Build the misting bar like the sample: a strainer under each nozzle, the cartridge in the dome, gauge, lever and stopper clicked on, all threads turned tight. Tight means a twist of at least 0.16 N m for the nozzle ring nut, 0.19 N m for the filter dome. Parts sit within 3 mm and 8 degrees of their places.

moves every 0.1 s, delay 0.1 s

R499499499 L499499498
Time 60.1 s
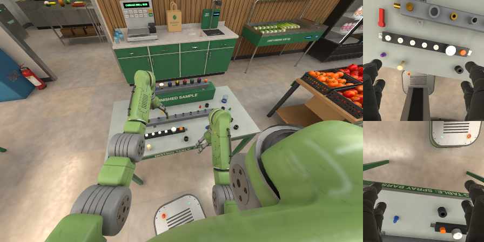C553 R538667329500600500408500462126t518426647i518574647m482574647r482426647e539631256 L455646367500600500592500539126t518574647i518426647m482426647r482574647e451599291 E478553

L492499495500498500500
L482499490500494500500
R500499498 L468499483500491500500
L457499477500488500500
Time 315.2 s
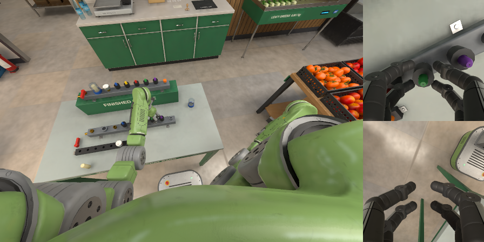C562 R617667314500600500419500441022t518481646i518519647m482519646r482481646e561628266 L446685348500600500599500490027t518522647i518479647m482478647r482521647e447630271 E490562

L499500499500445500500
L499500499500446500500
L500499499500446500500
L500499498500446500500
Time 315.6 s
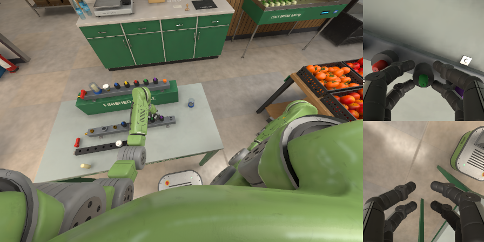C563 R617667314500600500419500441022t518481646i518519647m482519646r482481646e561628266 L446685348500600500581500558027t518522647i518479647m482478647r482521647e447631271 E490562

L499499499500446500500
L499500499500446500500
L499500499500446500500
L499499499500446500500
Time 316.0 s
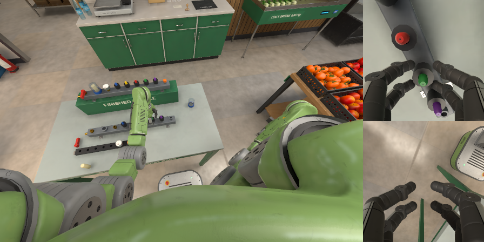C562 R617667314500600500419500441022t518481646i518519647m482519646r482481646e561628266 L446685348500600500513500599027t518522647i518479647m482478647r482521647e447632272 E490562

L499499499500445500500
L500499499500446500500
L500500499500446500500
L499500499500446500500
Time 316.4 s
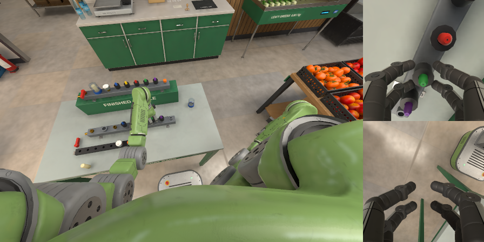C563 R617667314500600500419500441022t518481646i518519647m482519646r482481646e561628266 L446685348500600500429500570027t518522647i518479647m482478647r482521647e447634272 E490562

L499499499500446500500
L499499499500446500500
L499500499500446500500
L499499499500446500500
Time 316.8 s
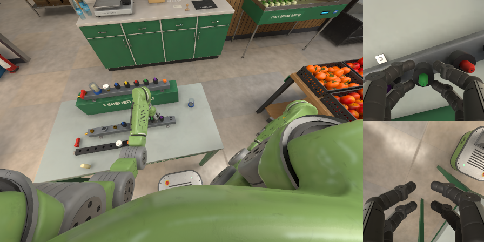C563 R617667314500600500419500441022t518481646i518519647m482519646r482481646e561628266 L446685348500600500400500495027t518522647i518479647m482478647r482521647e447635272 E490562

L500499498500446500500
L500500498500445500500
L499499499500446500500
L499499499500446499500
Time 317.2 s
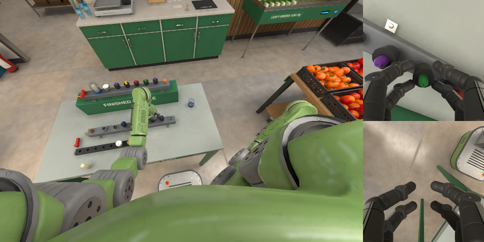C563 R617667314500600500419500441022t518481646i518519647m482519646r482481646e561628266 L446685348500600500436500423027t518522647i518479647m482478647r482521647e447635272 E490562

L499499499500446500500
L499500499500446500500t500497500i500503500m500503500r500497500
L499499499500445500500t500494500i500506500m500505500r500495500
L499499499500449500500m500505500
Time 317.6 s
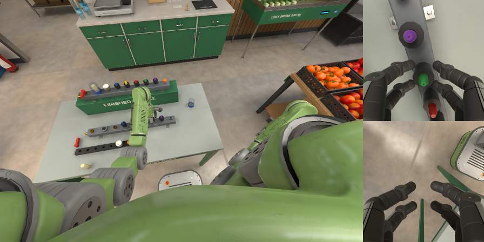C563 R617667314500600500419500441022t518481646i518519647m482519646r482481646e561628266 L446685348500600500502500400026t518521647i518479647m482479647r482521647e447636272 E490562

L500499499501469500500t500495500i500505500m500505500r500495500
Lt500496498i500506498m500506498r500495498
L499500499500504500500t500490496i500513495m500513495r500487495
L499500499500514500500t500490495i500514493m500515493r500486494
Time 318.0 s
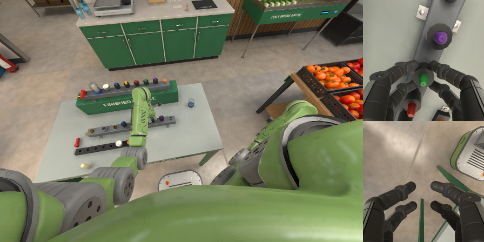C562 R617667314500600500419500441022t518481646i518519647m482519646r482481646e561628266 L446685348500600500547500412014t518515646i518485646m482484647r482515646e447636272 E490562

L499499499500532500500i500513494r500488495
L499499499500548500500m500512495r500488495
L499499499500556500500t500491496i500514494m500514494r500486494
L499498499500558500500t500488495i500518492m500518492r500482492
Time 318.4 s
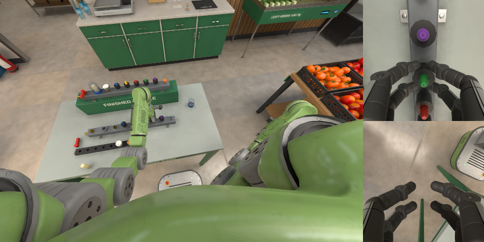C563 R617667313500600500419500441022t518481646i518519647m482519646r482481646e561628266 L446685348500600500495500400010t519513645i518488645m482486645r482514645e447636272 E490562

L499498499500557500500t500486494i500521490m500521490r500479490
L499499499500557499500t499486493i500522489m500522489r500478489
L499498499500558499500t499487494i500520490m500520490r500480490
L499498499501558500500t499489495i500518491m500518491r500482491
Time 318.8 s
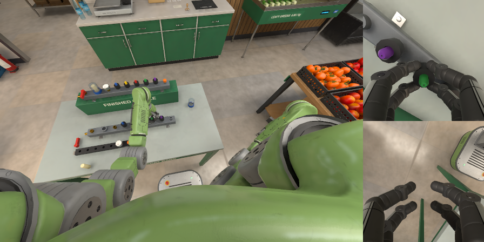C563 R617667313500600500419500441022t518481646i518519647m482519646r482481646e561628266 L446686348500600499427500431007t519511645i518488645m482488645r482513645e446635272 E490562

L499498499501557500500t499490495i500517492m500517492r500483492
L499498499500557500500
L499498499500558500500t499490496r500484493
L499498499500558500500
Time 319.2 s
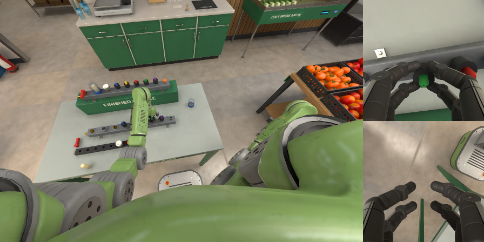C563 R617667313500600500419500441022t518481646i518519647m482519646r482481646e561628266 L446686348500600499402500522007t519511645i518488645m482487645r482513645e447634272 E490562

L499498499500557500500
Re500499500 L499498499501558500500t499491496i500516493m500516493e500501501
L499498499501558500500i500515493m500515493r500485493
L499498499500557500500t499492496i500514494m500514494r500486494
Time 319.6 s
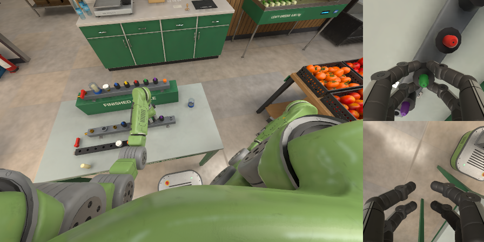C563 R617667314500600500419500441022t518481646i518519647m482519646r482481646e561628266 L446685348500600500445500584007t519512645i518488645m482487645r482513645e447633271 E490562

L499498499500557500500
L499498499500558500500m500514494
L499498499500558500500
L499498499500557499500
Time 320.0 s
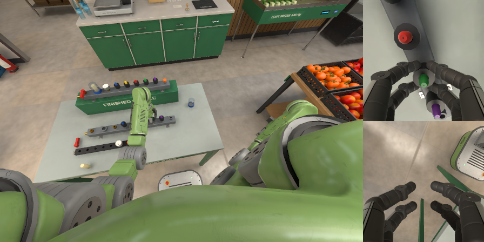C563 R617667313500600500419500441022t518481646i518519647m482519646r482481646e561627266 L446685348499600500539501592008t519512645i518488645m482487645r482513645e447632271 E490562

L500498499501557499500
L500498499501558500500
L500498499500558500500
L500498499500557500500
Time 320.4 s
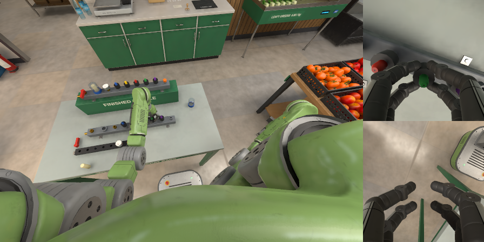C563 R617667313500600500419500441022t518481646i518519647m482519646r482481646e561627266 L446685348500600500592500540008t519512645i518488645m482487645r482513645e447631271 E490562

L500498499500557500500
L500498499500554500500m500515493
L500498499500535499500t499496498i500509496m500510496r500491496
L499498499500514499500t499503500i500499499m500499499r500501499
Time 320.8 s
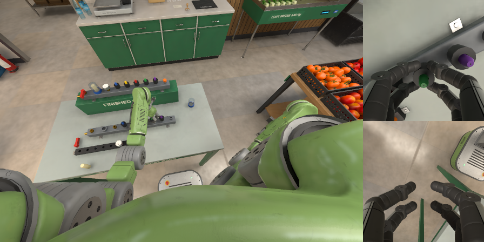C563 R617667313500600500419500441022t518481646i518519647m482519646r482481646e561627266 L446685348500600500588500452008t519512645i518488645m482487645r482513645e447628271 E490562

Lt499509501i500491501m500492501r500507501
Lt499509501i500490501m500491501r500508501
Lt499508502i500490502m500492502r500508502
L500500498500500500500t500503501i500496501m500496501
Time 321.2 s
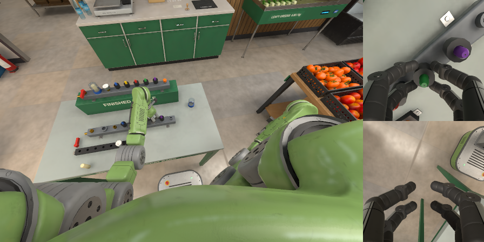C563 R617667313500600500419500441022t518481646i518519647m482519646r482481646e561627266 L446685348500600500585500447024t518521646i518481646m482480646r482520646e447628271 E490562

Lm500499500r500501500
Lt500499500r500499500
L499500499500487500500m500501500
L499500499500464500500t500499500
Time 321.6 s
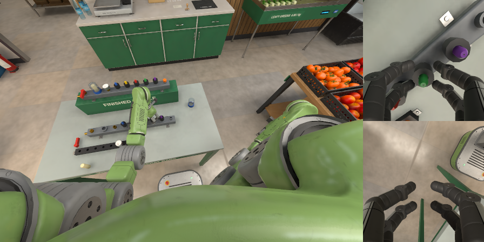C562 R617667314500600500419500441022t518481646i518519647m482519646r482481646e561627266 L446685348500600500585500447029t518522647i518478647m482478647r482522647e447628271 E490562

L499499498500449500500
L499499499500445500500
L499499499500444500500
L499499499500443501500
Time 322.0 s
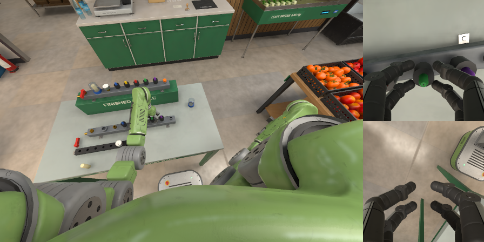C562 R617667314500600500419500441022t518481646i518519647m482519646r482481646e561627266 L446685348500600500599500511028t518521647i518478647m482479647r482522647e447630271 E490562

L500500499500443501500
L500500499500444500500
L499499499500444500500
L499499499500443500500
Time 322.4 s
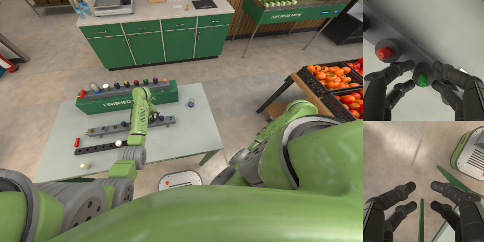C563 R617667314500600500419500441022t518481646i518519647m482519646r482481646e561627266 L446685348500600500557500582028t518521647i518478647m482479647r482522647e447631271 E490562

L500499499500443500500
L500500499500444500500
L499500499500444500500
L499499499500444500500
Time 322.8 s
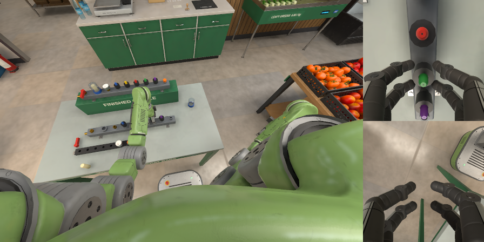C563 R617667314500600500419500441022t518481646i518519647m482519646r482481646e561627266 L446685348500600500465500594028t518521647i518478647m482479647r482522647e447633272 E490562

L499499499500444500500
L499500498500443500500
L499499499500443500500
L499499499500444500500
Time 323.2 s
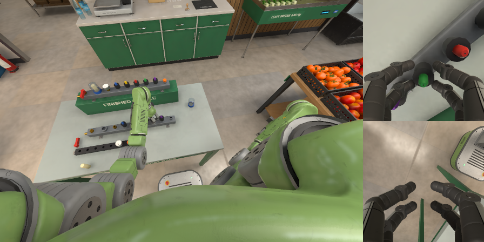C563 R617667314500600500419500441022t518481646i518519647m482519646r482481646e561627266 L446685348500600500406500534028t518521647i518478647m482479647r482522647e447634272 E490562

L499499499500444500500
L500500499500444500500
L500499499500443500500t500495500i500505500m500505500r500495500
L500500498500443500500
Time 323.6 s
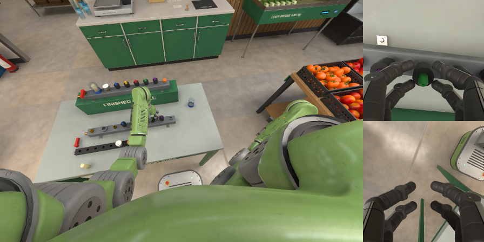C563 R617667314500600500419500441022t518481646i518519647m482519646r482481646e561627266 L446685348500600500408500462028t518521647i518478647m482479647r482522647e447635272 E490562

L499500499500456500500t500494500i500505500m500505500r500494500
L499499500500479500500t500499500i500501500m500502500r500498500
L499499499500498500500t500492497i500511496m500511496r500489496
L499499499500508500500t500487494i500518492m500518492r500482492
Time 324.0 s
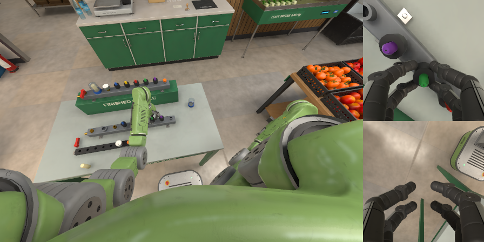C562 R617667314500600500419500441022t518481646i518519647m482519646r482481646e561627266 L446685348500600500447500415018t518517647i518483647m482483647r482517647e447635272 E490562

L499499499500522500500t500492497i500510496m500511496r500490496
L500499499500541499500t500492497i500510496m500511496r500490496
L500499499501553499500t500491496i500512495m500513495r500489495
L499499499501557500500t500489495i500514494m500515493r500486494
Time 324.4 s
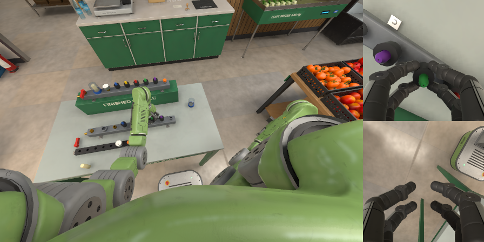C563 R617667313500600500419500441022t518481646i518519647m482519646r482481646e561627266 L446685348500600499415500447012t519514646i518486645m482487646r482513645e447635272 E490562

L499499498500557500500t499488495i500516493m500516493r500484493
L499498499500557500500t499487494i500519492m500519491r500482492
L499498499500557500500t499486494i500520491m500520490r500481491
L499498499501557500500
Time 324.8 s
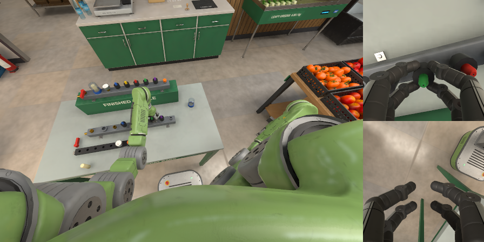C563 R617667313500600500419500441022t518481646i518519647m482519646r482481646e561627266 L446685348500600499402500519011t519513645i518487645m482487645r482512645e447634272 E490562

L499498499501557500500m500519491r500483492
L499498499500557500500t499488494i500519491
L499498499500557500500t499488495i500518492m500517492r500484493
L499498499501557500500t498490496i500517493m500514494r500485494
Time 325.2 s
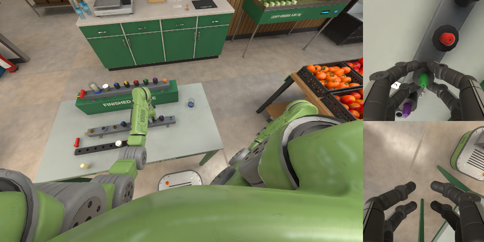C563 R617667313500600500419500441022t518481646i518519647m482519646r482481646e561627266 L446685348500600499460501592010t520511645i518486645m482491644r482511645e447632271 E490562

L498498499501545500500t497493497i500516493m500510495r500487494
L497497500501523500500t496499499i500513495m500503497r500492496
Lt495503501i500509497m500496500r500497499
Lt495507502i500506498m500493501r500499499
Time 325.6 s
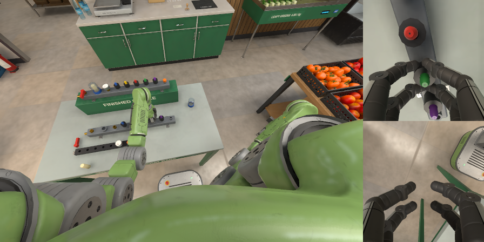C563 R617667314500600500419500441022t518481646i518519647m482519646r482481646e561627266 L446686347501600499509501600002t524504642i518485645m482499642r482509644e446632271 E490562

Lt495510504i500504499m500491502r500501500
Lt497511504i500503499m500490502r500501500
Lt497514505i500500499m500486504r500505502
Lt497518505i500496500m500481504r500509502
Lt497519506i500495501m500480505r500510502
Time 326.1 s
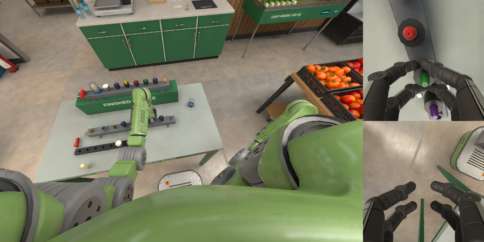C562 R617667314500600500419500441022t518481646i518519647m482519646r482481646e560627266 L446686348500600500509500600003t523502641i518484646m482499642r482512645e446632271 E490562

Lt497523506i500495501m500476505r500509501
Lt496527508m500473506r500504501
Lt495531508m500469506
Lt495534508m500465506
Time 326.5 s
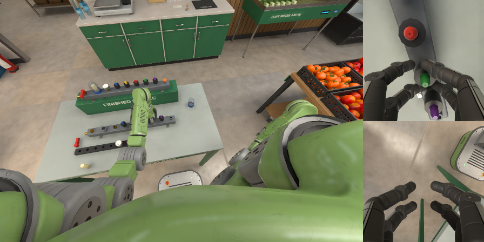C562 R617667314500600500419500441022t518481646i518519647m482519646r482481646e560627266 L446686347500600500508500600009t523504640i518479646m482496642r482522647e446632271 E490562

L499498502500502500500t495535507m500471503
Lt498502500m500499500
L500500499t500489499m500511499
Lt501485498m500514499
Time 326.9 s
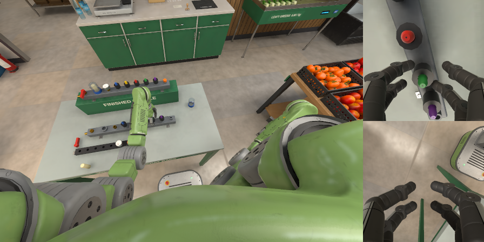C563 R617667314500600499419500441022t518481646i518519647m482519646r482481646e561627266 L446685348500600500510500599040t517534648i518478647m482466648r482522647e447632271 E490562

Lm500509499
hold
L499496499t500498500m500502500
L499490499
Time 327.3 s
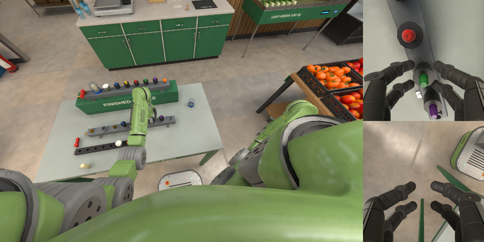C562 R617667314500600500419500441022t518481646i518519647m482519646r482481646e561627266 L446685348500600500510500599028t518522646i518478647m482478647r482522647e447632272 E490562

L500482499
L500476499
L492474497t500505500i500496500m500496500r500504500
L477475494
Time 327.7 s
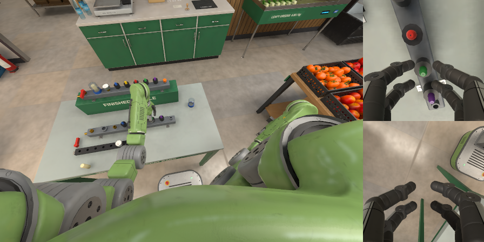C563 R617667314500600500419500441022t518481646i518519647m482519646r482481646e561627266 L444675348500600500510500599029t518522647i518478647m482478647r482522647e446629272 E490562

L463481491t500504500
L452491488
L446497486
L445499484
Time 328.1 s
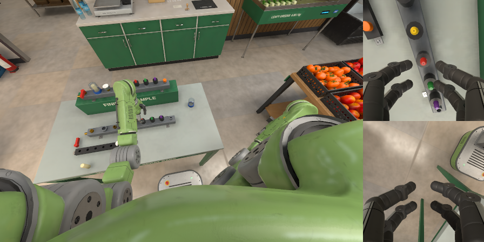C562 R617667314500600500419500441022t518481646i518519647m482519646r482481646e561627266 L425670343500600500510500599036t518526647i518474647m482474647r482526647e440627270 E490562

L446500482
L448500479
L449499476
L451500473
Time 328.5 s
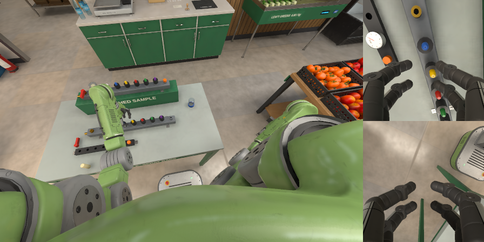C563 R617667314500600500419500441022t518481646i518519647m482519646r482481646e561627266 L405670335500600500510500599036t518526647i518474647m482474647r482526647e434627267 E490562

L453500470
L455500467
L458499463
L461499459
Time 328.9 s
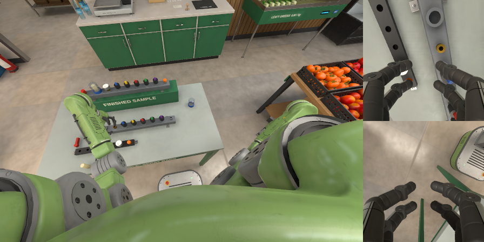C562 R617667314500600500419500441022t518481646i518519647m482519646r482481646e561627266 L383670320500600500510499599036t518526647i518474647m482474647r482526647e427627260 E490562

L465499456
L468500454
L471500452
L473500451
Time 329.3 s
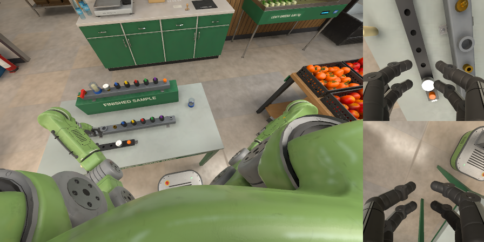C562 R617667314500600500419500441022t518481646i518519647m482519646r482481646e561627266 L369670300500600501510499599036t518526647i518474647m482474647r482526647e426627251 E490562

L475501450
L477504449
L481509454
L485515462
